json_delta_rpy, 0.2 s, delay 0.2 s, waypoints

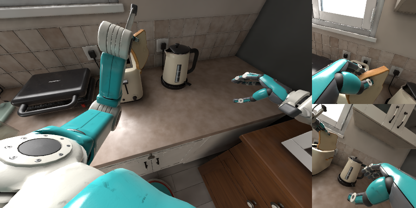R 382 -45 262, 15 69 -71, 79 35 50, 45, tips 10 3 82, 14 58 83, 3 58 83, -8 59 80, -18 57 72. L 410 304 322, 91 -8 -41, -10 -99 -5, 2, tips 10 -23 82, 14 -36 83, 3 -35 83, -8 -30 80, -18 -31 72. Camera 94 39 452, 56 32 -76, 50 -87 0

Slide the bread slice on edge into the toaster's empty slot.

{"right": {"position": {"x": 0.5, "y": 0.2, "z": 0.2}, "rotation": {"roll": -0.1, "pitch": -0.3, "yaw": 0.2}, "grip": 0.70, "thumb": {"thumb_x": 0.1, "thumb_y": 0.8, "thumb_z": -0.2}, "middle": {"middle_x": 0.0, "middle_y": 0.4, "middle_z": -0.3}, "ring": {"ring_x": 0.1, "ring_y": -0.4, "ring_z": 0.7}, "little": {"little_x": -1.3, "little_y": 1.5, "little_z": -0.5}}, "left": {"position": {"x": 21.0, "y": 104.2, "z": 0.0}, "rotation": {"roll": 1.8, "pitch": 4.0, "yaw": 19.2}, "grip": 0.00, "thumb": {"thumb_x": 0.0, "thumb_y": -1.4, "thumb_z": -0.1}, "index": {"index_x": -0.2, "index_y": 0.9, "index_z": -1.0}, "middle": {"middle_x": 0.0, "middle_y": 0.4, "middle_z": -0.1}, "ring": {"ring_x": 0.3, "ring_y": 0.2, "ring_z": 0.2}, "little": {"little_x": -0.7, "little_y": -1.3, "little_z": -0.1}}}
